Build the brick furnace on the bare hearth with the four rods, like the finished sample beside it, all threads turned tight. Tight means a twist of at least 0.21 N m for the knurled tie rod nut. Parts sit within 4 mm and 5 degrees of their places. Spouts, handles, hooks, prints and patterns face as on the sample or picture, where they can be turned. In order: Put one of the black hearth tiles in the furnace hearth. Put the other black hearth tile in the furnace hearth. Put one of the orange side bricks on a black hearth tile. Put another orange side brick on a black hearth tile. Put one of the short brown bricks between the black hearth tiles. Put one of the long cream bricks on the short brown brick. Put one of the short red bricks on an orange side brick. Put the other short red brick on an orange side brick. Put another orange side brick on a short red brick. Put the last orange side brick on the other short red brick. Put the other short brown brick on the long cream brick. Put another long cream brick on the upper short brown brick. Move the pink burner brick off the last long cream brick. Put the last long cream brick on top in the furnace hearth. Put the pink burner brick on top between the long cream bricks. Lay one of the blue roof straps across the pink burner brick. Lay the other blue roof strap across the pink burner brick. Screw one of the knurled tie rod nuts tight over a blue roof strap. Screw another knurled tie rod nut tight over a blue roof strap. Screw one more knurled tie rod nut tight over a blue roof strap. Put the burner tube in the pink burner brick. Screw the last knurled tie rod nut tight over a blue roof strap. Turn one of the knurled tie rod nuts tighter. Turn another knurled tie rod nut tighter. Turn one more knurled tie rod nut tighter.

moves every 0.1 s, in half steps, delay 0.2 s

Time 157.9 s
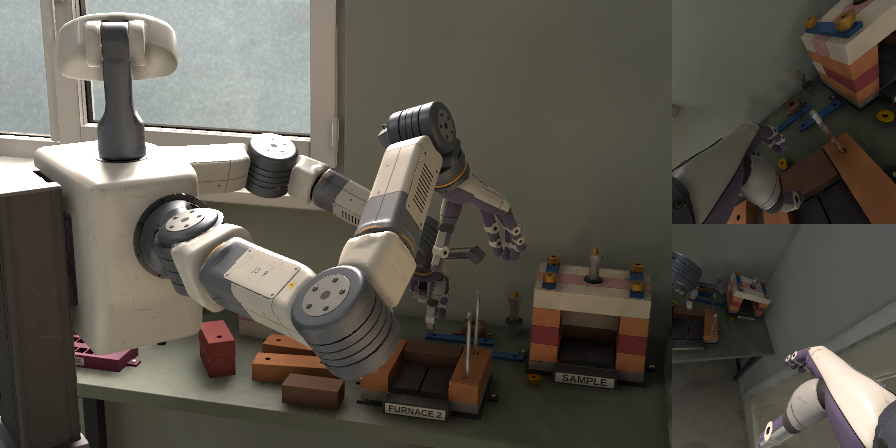C517 R550617589500600500585500552096t515488623i521606624m504606625r487607622l472604602e504609507 L551690707499600501472501404063t515492624i524415626m507414626r490460566l479460560e471616712

R500456500e500456500 L500454500e500456500
R500456500e500456500 L500456500e500456500
R500458500e500456500 L500458500e500458500
R500462500e498458499 L500462500e500460500
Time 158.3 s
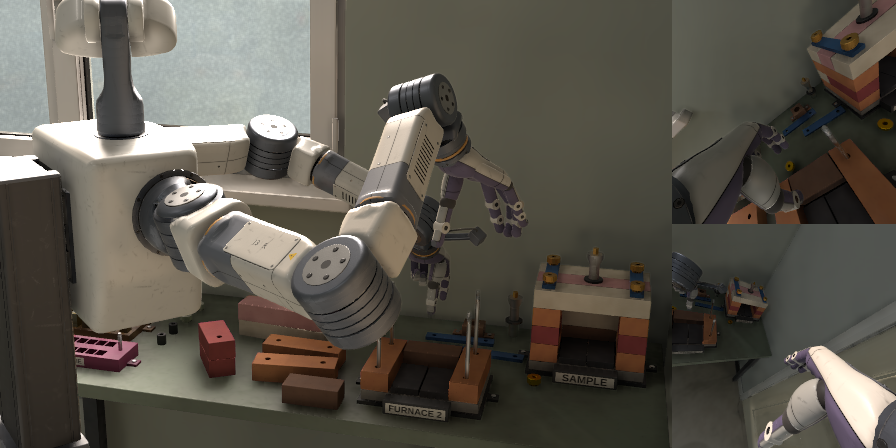C517 R550609589500600500585500552096t515488623i521606624m504606625r487607622l472604602e504600507 L551682707499600501472500404063t515492624i524415626m507414626r490460566l479460560e471607712

R500472500e493462496 L500472500e501466498
L500488500
hold
hold
